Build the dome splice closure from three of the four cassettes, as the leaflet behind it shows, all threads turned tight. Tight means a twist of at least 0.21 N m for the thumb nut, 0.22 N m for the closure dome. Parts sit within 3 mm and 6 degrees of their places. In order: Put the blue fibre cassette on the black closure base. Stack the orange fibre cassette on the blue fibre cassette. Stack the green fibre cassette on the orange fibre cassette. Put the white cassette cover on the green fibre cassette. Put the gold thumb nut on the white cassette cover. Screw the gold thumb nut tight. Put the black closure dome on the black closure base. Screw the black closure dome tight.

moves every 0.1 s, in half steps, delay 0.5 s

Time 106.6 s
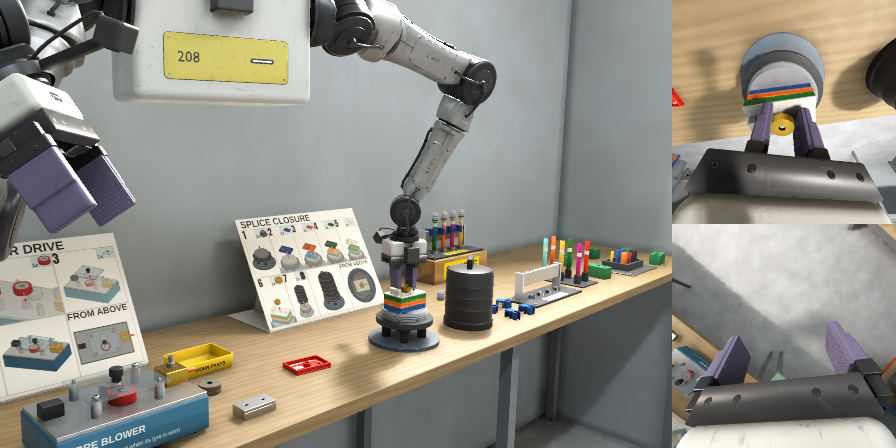C509 R452520377557582493503490401094e392528438 L540595619500600500593500537028e571473611

hold
hold
hold
hold
L500500500500504500500
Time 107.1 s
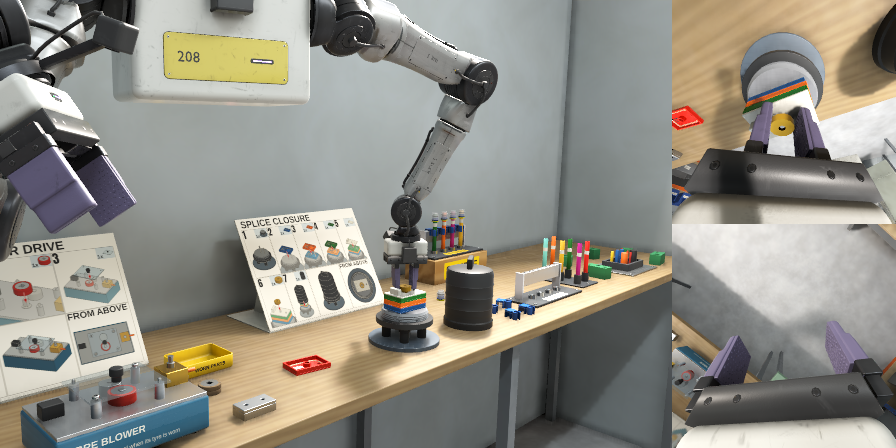C509 R452520377557582493503490401094e392528438 L541595619500600500599500510029e571473610

L500500500500516500500
L502500500500528500500
L502500500500524500500
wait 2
L502500500500526500500
L504500500500550500500
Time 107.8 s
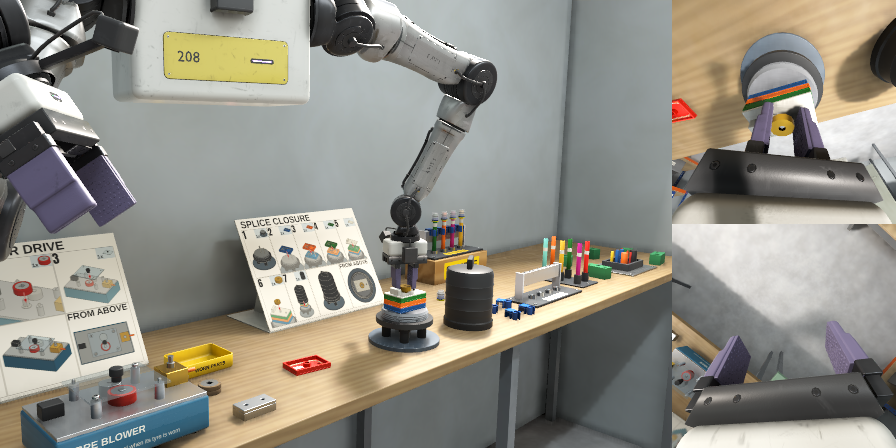C509 R452520377557582493503490401094e392528438 L541595619500600500598500519028e571473610

L506500500500560500500
L504500500500558500500
L504500500500544500500
L502500498500530500500
L502500498500522500500
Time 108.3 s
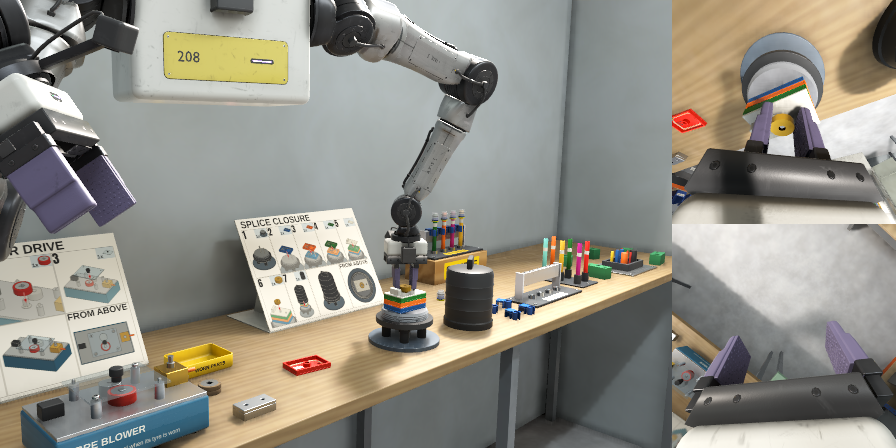C509 R452520377557582493503490401094e392528438 L541595619500600500600500504029e571473610

L500500500500518500500
L500500500500518500500
L502500500500520500500
L502500498500534500500
L504500498500548500500
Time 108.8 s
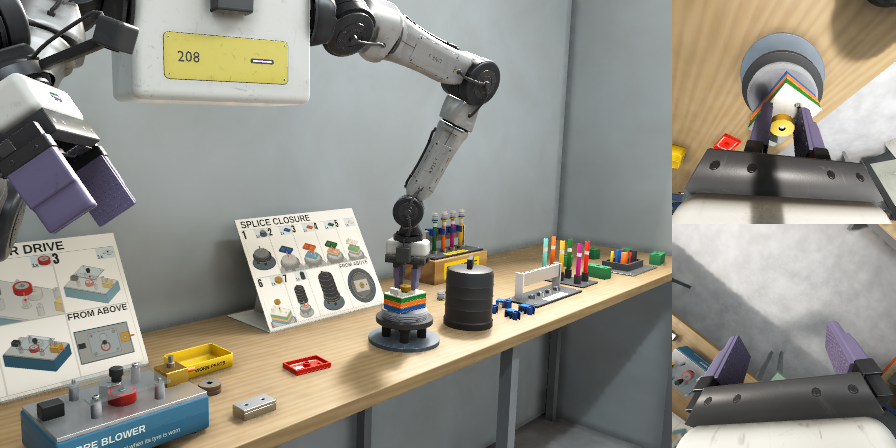C509 R452520377557582493503490401094e392528438 L542595619500600500593500462028e572473609

L500500500500496500500
L498500502
hold
hold
hold
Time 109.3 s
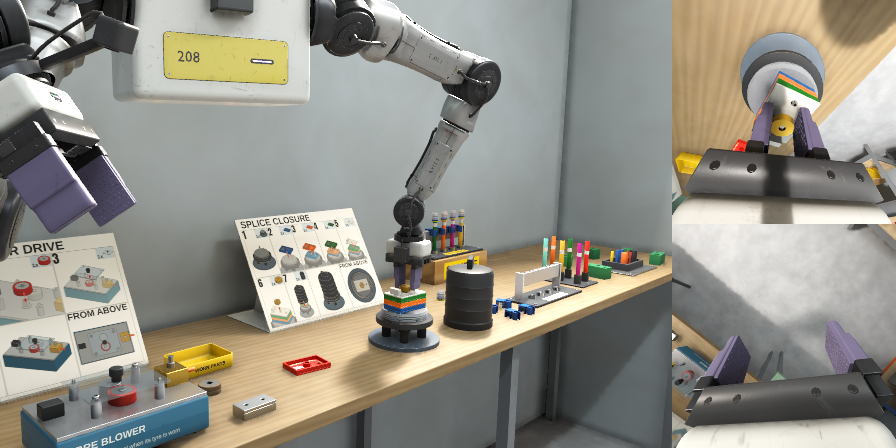C509 R452520377557582493503490401094e392528438 L543595619500600500583500445028e573473608

L502500500500516500500
L502500498500528500500
L502500498500526500500
hold
hold
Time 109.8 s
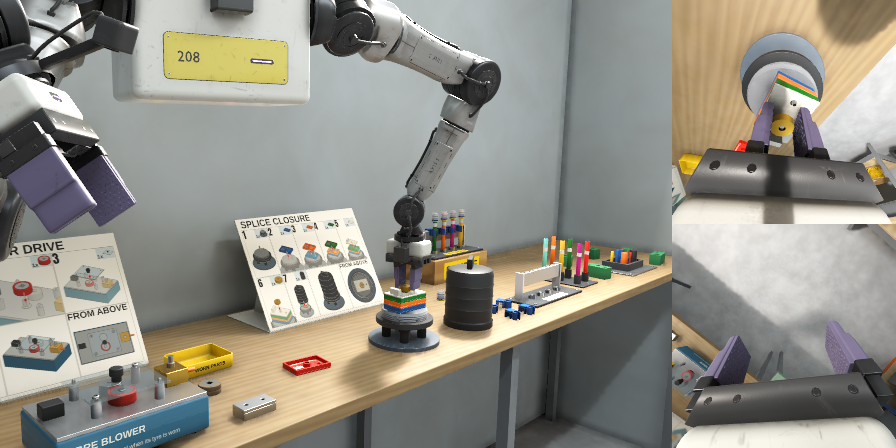C509 R452520377557582493503490401094e392528438 L543595619500600500584500446027e573473608

hold
L502500500500516500500
L502500498500528500500
L504500498500536500500
L502500498500534500500
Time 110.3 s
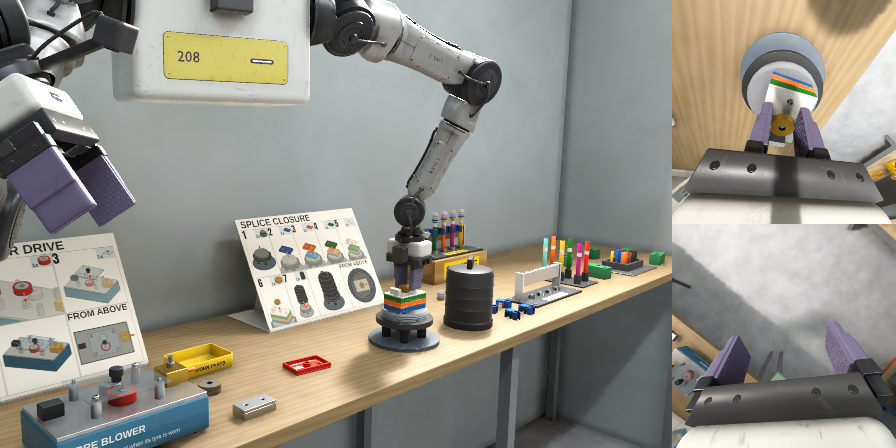C509 R452520377557582493503490401094e392528438 L543595619500600500576500435029e573473608

L502500498500522500500
hold
hold
L500500500500502500510
L500500500500502500504
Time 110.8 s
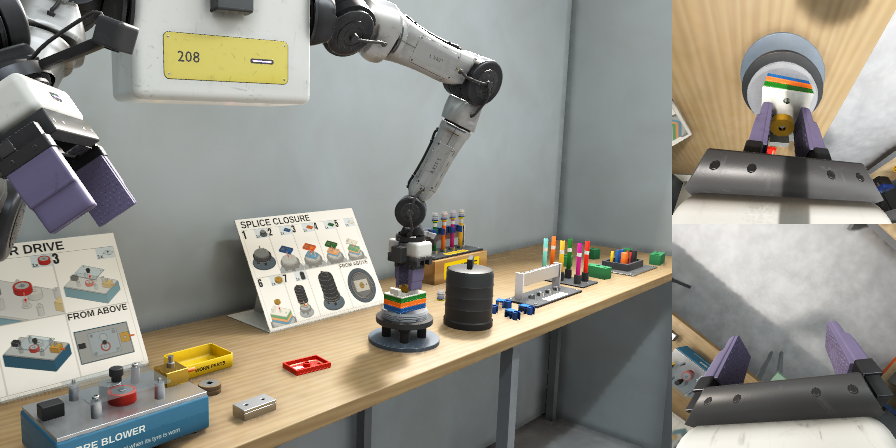C509 R452520377557582493503490401094e392528438 L544595618500600500563500422030e573473607

hold
hold
hold
hold
hold
hold
